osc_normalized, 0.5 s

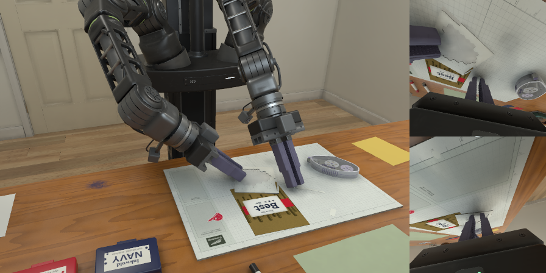R 649 -113 23, 7 75 -66, -100 9 0, 16. L 719 -11 23, 61 10 -79, -17 99 0, 8. Camera 1189 -362 412, -85 27 -45, 31 95 -1

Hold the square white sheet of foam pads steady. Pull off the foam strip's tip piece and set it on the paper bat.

[0.000, 0.000, 0.000, 0.000, 0.000, 0.000, 0.71, 0.002, 0.001, 0.005, 0.003, -0.004, -0.001, 0.90]
